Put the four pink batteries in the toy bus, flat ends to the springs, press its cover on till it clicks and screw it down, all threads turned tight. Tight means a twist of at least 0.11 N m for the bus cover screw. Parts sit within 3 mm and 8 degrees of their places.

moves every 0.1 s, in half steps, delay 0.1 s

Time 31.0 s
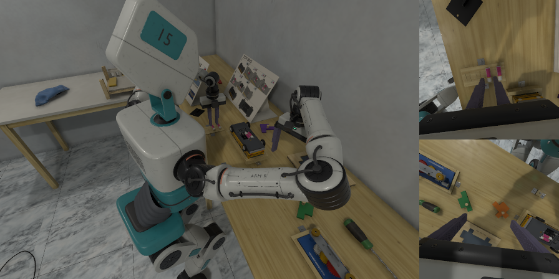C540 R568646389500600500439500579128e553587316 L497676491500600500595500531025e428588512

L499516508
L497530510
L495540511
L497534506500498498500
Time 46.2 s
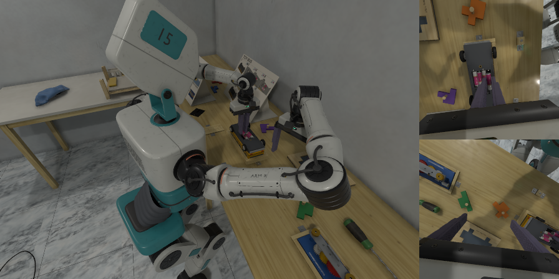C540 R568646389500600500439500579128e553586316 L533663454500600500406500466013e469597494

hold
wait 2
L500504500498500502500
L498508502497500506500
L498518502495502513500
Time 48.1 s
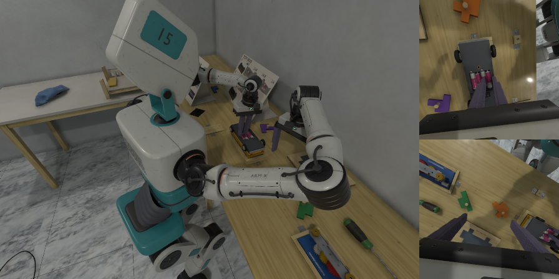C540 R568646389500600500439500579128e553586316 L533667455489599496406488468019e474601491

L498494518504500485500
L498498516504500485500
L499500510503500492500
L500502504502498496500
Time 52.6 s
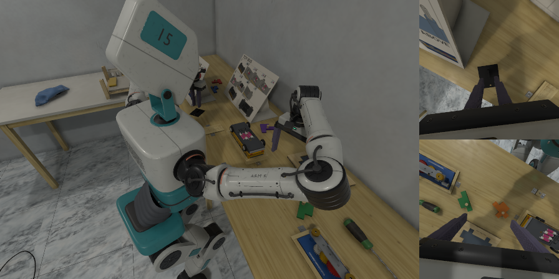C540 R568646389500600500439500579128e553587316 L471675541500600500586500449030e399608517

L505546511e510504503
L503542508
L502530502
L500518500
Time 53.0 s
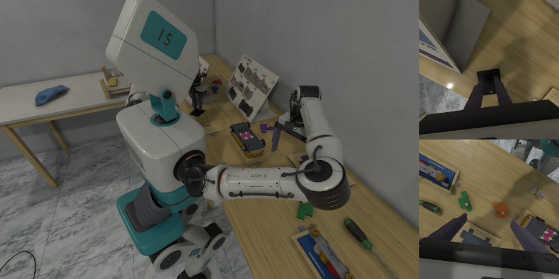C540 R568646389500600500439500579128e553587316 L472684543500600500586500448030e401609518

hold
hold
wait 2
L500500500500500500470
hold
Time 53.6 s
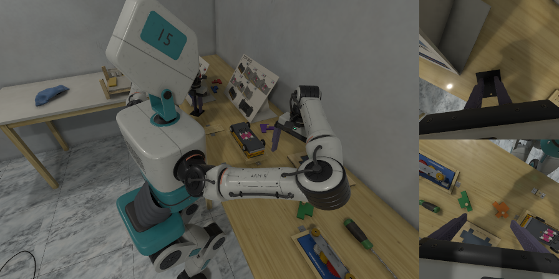C540 R568646389500600500439500579128e553587316 L472686543500600500586500448030e401610518

hold
hold
hold
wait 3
L500486500
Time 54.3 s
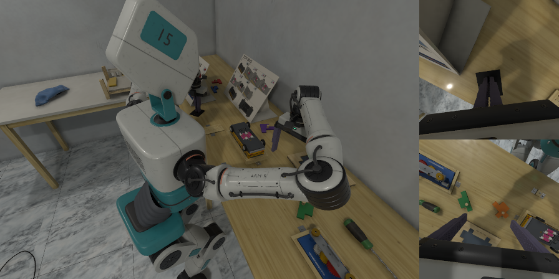C540 R568646389500600500439500579128e553587316 L472686543500600500586500448005e401610518

L500470498500498500500
L505442493500496500500
L514416482500492500500
L533402458498484500500
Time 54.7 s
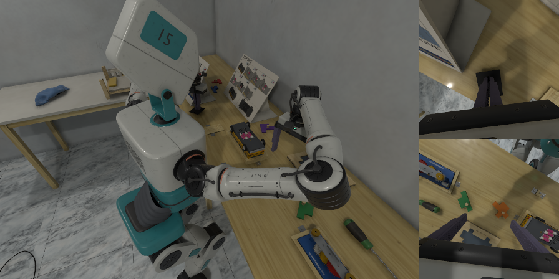C540 R568646389500600500439500579128e553587316 L472679542500600500586500450005e401608517

L551402434498478502500e544452497
L563408418500476502500e556444494
L570418411500476500500
L570448409498476500500
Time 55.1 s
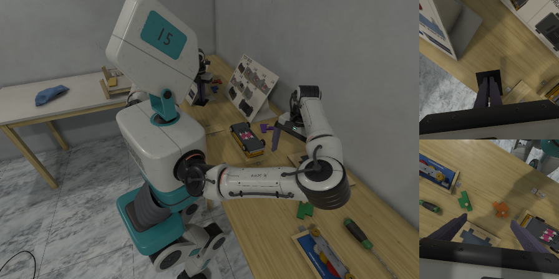C540 R568646389500600500439500579128e553586316 L482658529500600500593500463005e409599517

L572476409498476500500
L572494409498476500500
L572498407500476500500e570470480
L572500407500474498500e573470473
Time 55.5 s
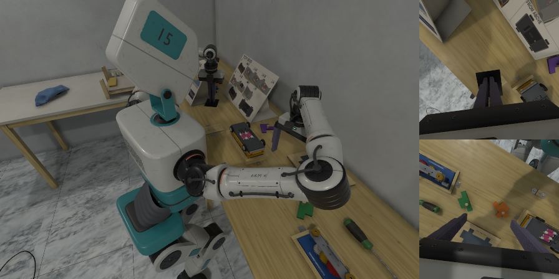C540 R568646389500600500439500579128e553586316 L498650509499600500598501481005e424591514

L572500409500474498500e575476469
L570500411498476498500e578480465
L570500409498476498500
L572500407500476498500
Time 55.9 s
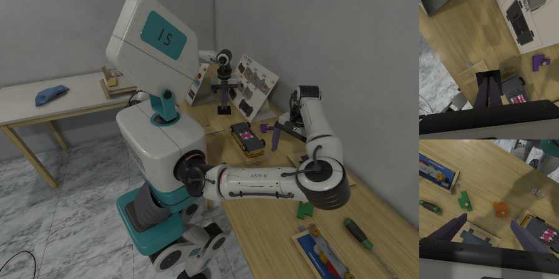C540 R568646389500600500439500579128e553586316 L514650489499600500600501500005e441585507

L572504409500476500500
L569516414498476500500
L563530418500476498500
L553544434500478498500
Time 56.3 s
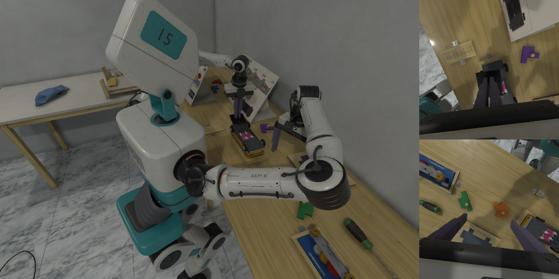C540 R568646389500600500439500579128e553586316 L529652469499600500598501518005e459584495

L541552451500482498500
L523548471500488498500
L511538487500494498500
L504524496
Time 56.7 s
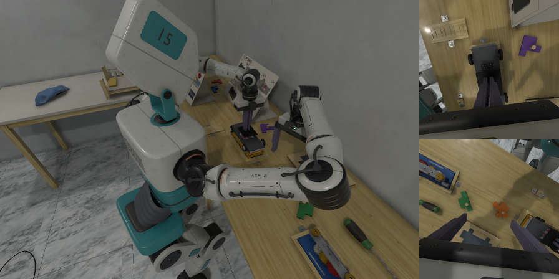C540 R568646389500600500439500579128e553586316 L538662458499600500595501532005e470588488

L500512500
hold
hold
L500500500
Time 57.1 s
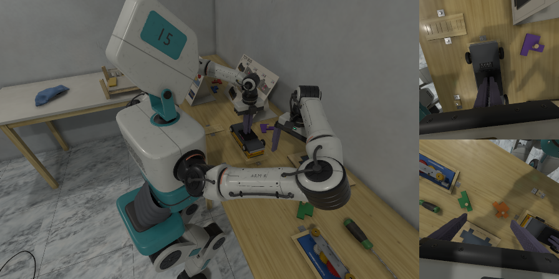C540 R568646389500600500439500579128e553586316 L539665457500600500595500533005e471589488

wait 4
L500502500
L498504498
L498504498
L498504500
L498508500
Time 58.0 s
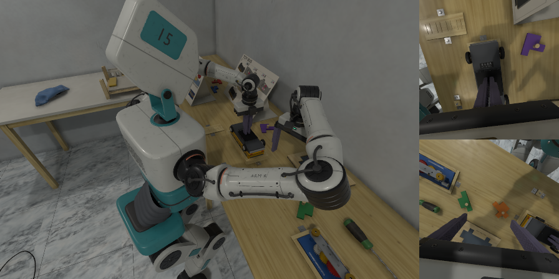C540 R568646389500600500439500579128e553586316 L538666457500600500595500533005e471589488

L500508500
L500506500
hold
hold
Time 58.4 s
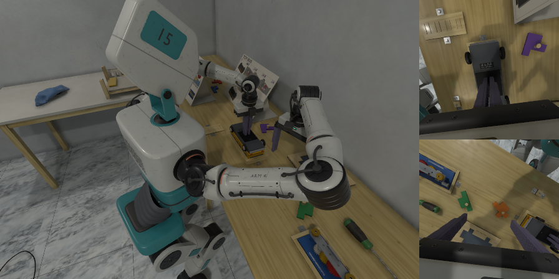C540 R568646389500600500439500579128e553586316 L538668457500600500595500533005e471590488

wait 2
L500504500
L500508500
L500516500
L500524500
L500528500
L500528500
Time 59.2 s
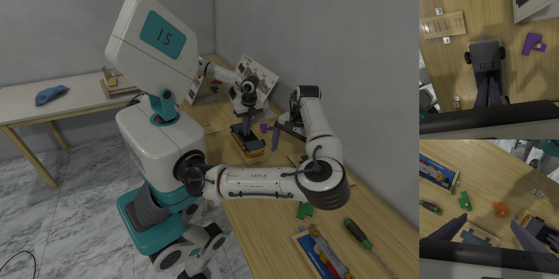C540 R568646389500600500439500579128e553586316 L538668457500600500595500533005e471590488

L500526500
L500520500
L500514500
L500506500
L500502500
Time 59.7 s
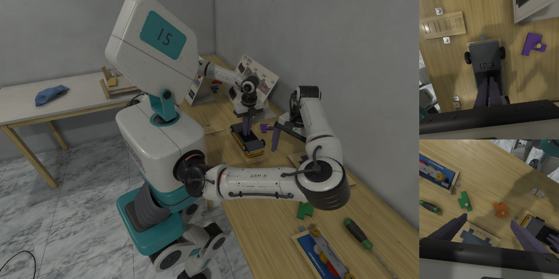C540 R568646389500600500439500579128e553587316 L538668457500600500595500533005e471590488

L500498500
L500496500
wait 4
L500498500500500500515
hold
hold
hold
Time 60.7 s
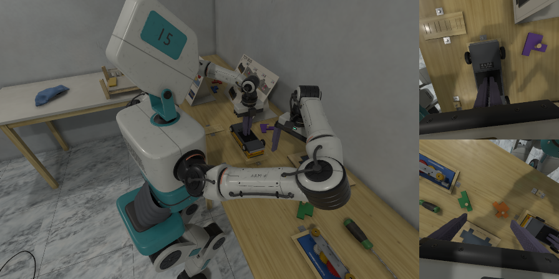C540 R568646389500600500439500579128e553586316 L538668457500600500595500533005e471590488

hold
L500502500
hold
hold
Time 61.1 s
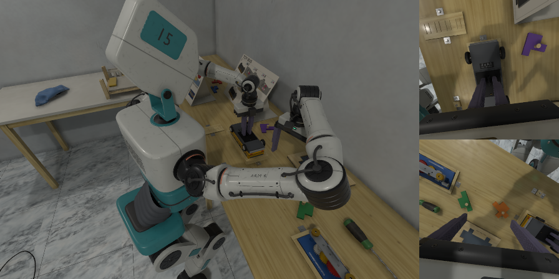C540 R568646389500600500439500579128e553586316 L538668457500600500595500533020e471590488

hold
L500488500
L498470498
L493444491500504500500
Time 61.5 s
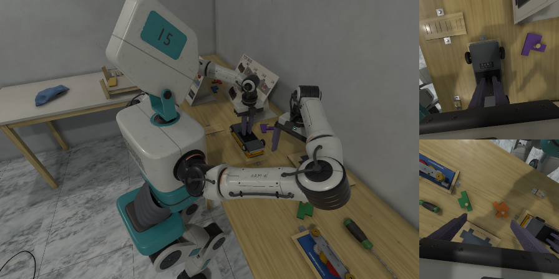C540 R568646389500600500439500579128e553586316 L538666457500600500595500532020e471589488

L486430480500510500500
L466448452500516500500
L447484424500522500500
L435524405500524500500
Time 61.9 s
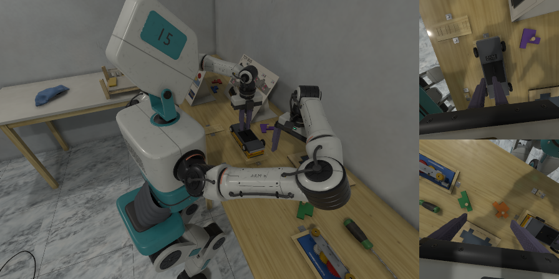C540 R568646389500600500439500579128e553586316 L533655449500600500597500523020e468583487

L430556397500524500500
L430574395498524502500e519500476
L432578401498524502500e529506469
L444568420498522500500
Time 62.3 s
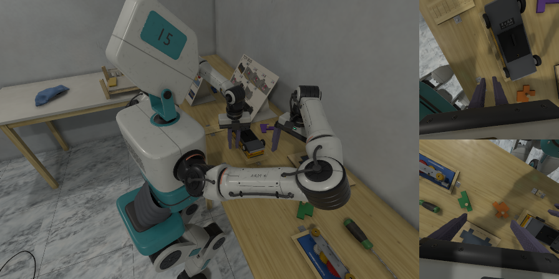C540 R568646389500600500439500579128e553586316 L518667427500600500600500505020e469581483

L459552440498520500500
L476530465498512500500
L488514483500506500500
L495504494
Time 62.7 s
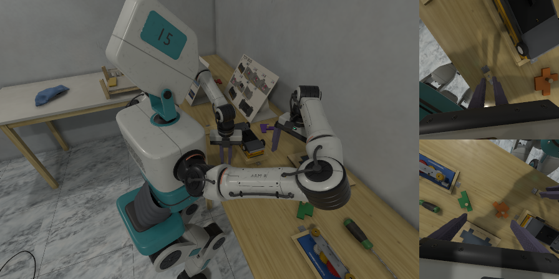C540 R568646389500600500439500579128e553586316 L510676416501600500600499493020e475583477

hold
hold
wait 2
L502506504
L503512506498500500500
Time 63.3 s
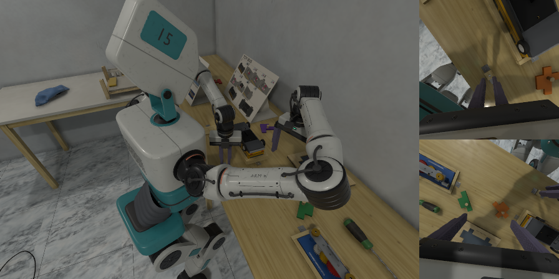C540 R568646389500600500439500579128e553586316 L510677415500600500600500493020e475583477

L505524507
L505532509
L503526506500500502500
L500516502
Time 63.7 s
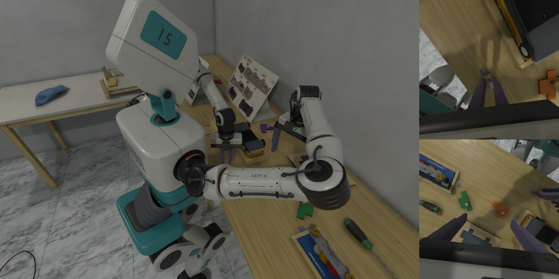C540 R568646389500600500439500579128e553586316 L510682417500600499600500493020e476586478

hold
hold
hold
L500500500500500498480
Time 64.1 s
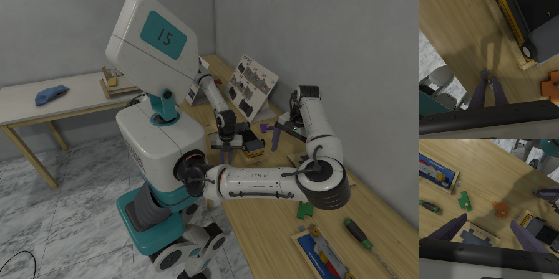C540 R568646389500600500439500579128e553586316 L510684417499600499600501493020e477587478

hold
L500500500500500500500
hold
hold
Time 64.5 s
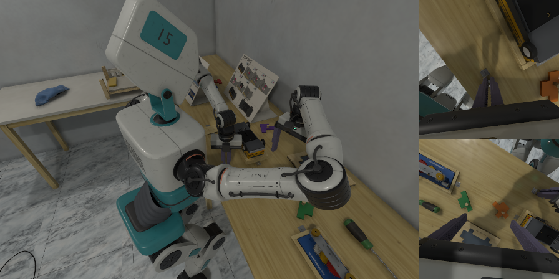C540 R568646389500600500439500579128e553586316 L511684417500600499600500493008e476587478

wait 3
L500488500
L502470502
L507442505
L516418512
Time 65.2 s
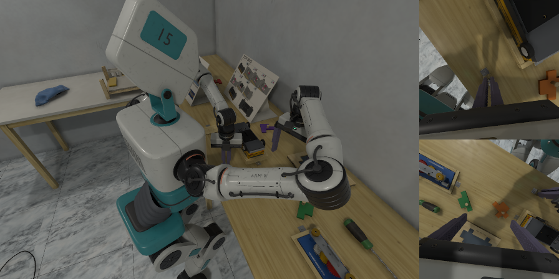C540 R568646389500600500439500579128e553586316 L511680417500600499600500492008e475586478

L536404530
L558406548
L571428560
L578454565502498500500
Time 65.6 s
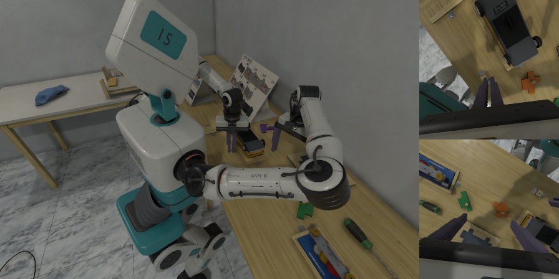C540 R568646389500600500439500579128e553586316 L520659425500600499600500493008e470581481

L578486565
L574512562
L562532551
L547544537
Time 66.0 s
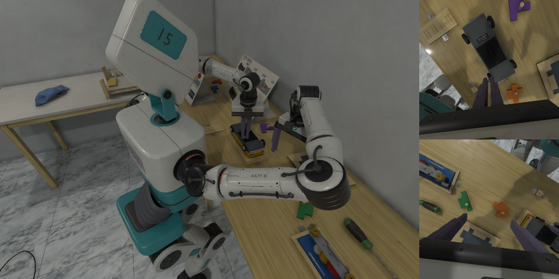C540 R568646389500600500439500579128e553586316 L535656437499600499600501493008e473585480

L529536523
L513520511
L504506504
hold
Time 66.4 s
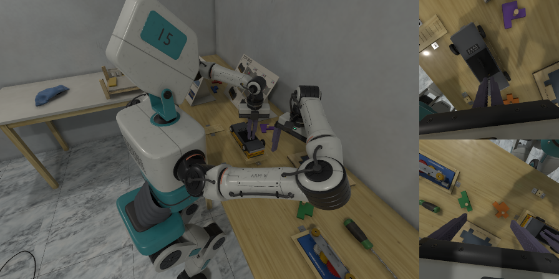C540 R568646389500600500439500579128e553586316 L542663443500600500600500493008e477590480

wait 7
L500502502
L501502506
L499504510
L500506514
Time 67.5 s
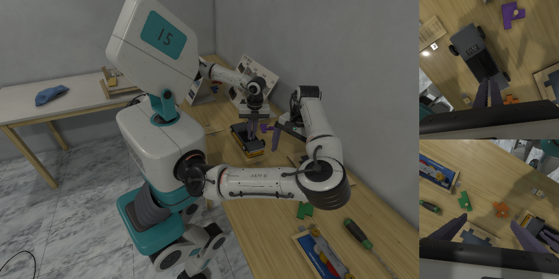C540 R568646389500600500439500579128e553586316 L542663444500600500600500493008e476590481

L499506512
L499504508
L500506504
L500510502
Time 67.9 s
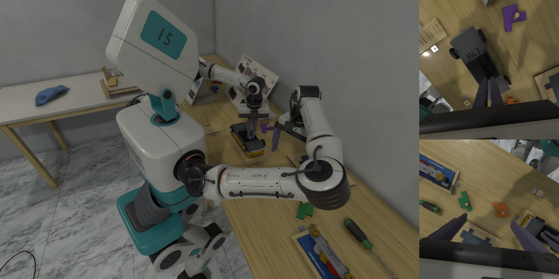C540 R568646389500600500439500579128e553586316 L542664446500600500600500493008e476591482

L500512500
L500512500
L500510500
L500508500
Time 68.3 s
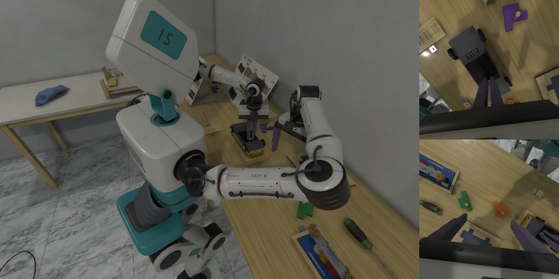C540 R568646389500600500439500579128e553586316 L542667446500600500600500493008e476592482

hold
hold
hold
L500506500500518500500
L500506500500542500500
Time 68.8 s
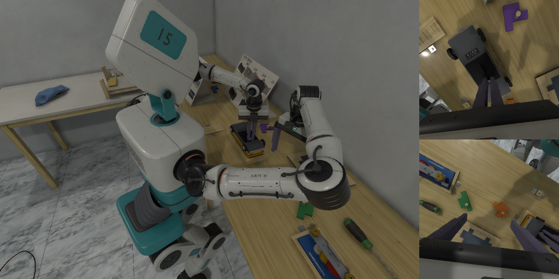C540 R568646389500600500439500579128e553586316 L542667446500600500600500492008e476592482

L500506500500572500500
L500506500500600500500
L500506500500614500500
L500506500500616500500
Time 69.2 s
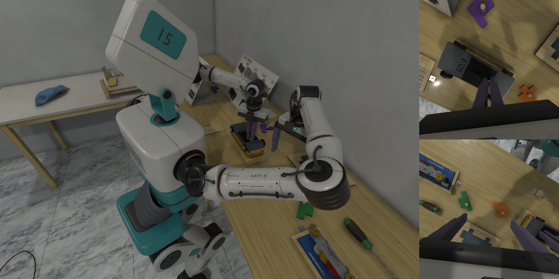C540 R568646389500600500439500579128e553586316 L542667446500600500577500437008e477594484

L500506500500616500500
L500506500500616500500
L500506500500616500500
L500506500500616500500
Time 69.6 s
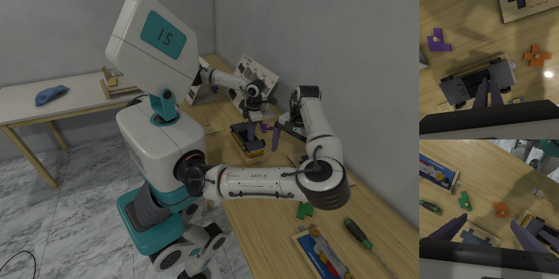C540 R568646389500600500439500579128e553586316 L542667446500600500501500400008e477598485

L500506500500616500500
L500506500500616500500
L500506500500618500500
L500506500500618500500e502510502
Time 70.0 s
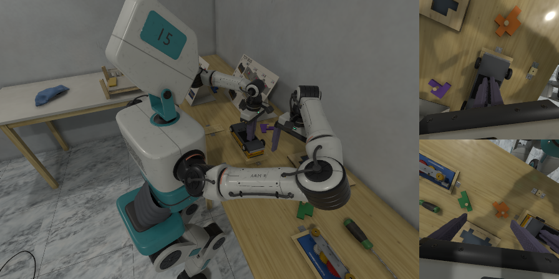C540 R568646389500600500439500579128e553586316 L542667446501600500424500435008e478602486

L500506500500616502500
L500504500500616502500
L500504500500616500500
L500504498500616500500
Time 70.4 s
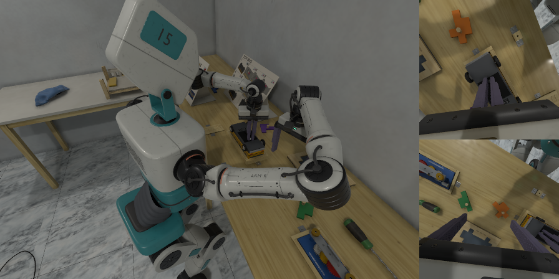C540 R568646389500600500439500579128e553586316 L542667446500600500401500516008e478604486

L500504498500616500500
L500504498500616500500
L500504500500616500500
L500504500500616500500
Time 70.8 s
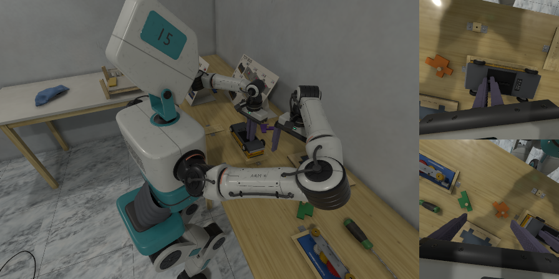C540 R568646389500600500439500579128e553586316 L542667446500600500449500586008e478606486

L500504500500612500500
L500504500500600500510
L500504500500566502507
L500504500500532502500
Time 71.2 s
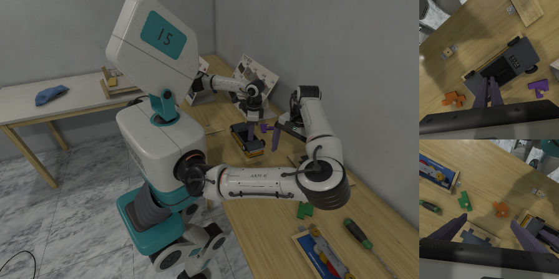C540 R568646389500600500439500579128e553586316 L542667446500600500523500597008e479608487

L500504498500512500500
hold
L500500500
hold
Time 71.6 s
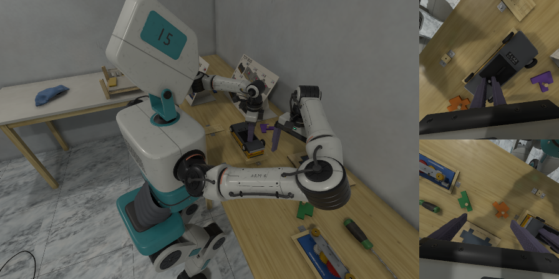C540 R568646389500600500439500579128e553586316 L542668446500600500531500595015e479609487

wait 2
L500500500500482500500
L500500500500458500500
L500500500500426500500
L500500500500400500500e496486500
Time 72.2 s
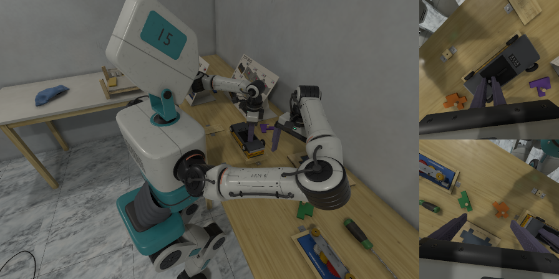C540 R568646389500600500439500579128e553586316 L542668446500600500516500599015e479609487

L500500502500388500500
L500498502500386500500
L500500500500384500500
L500500500500384500500
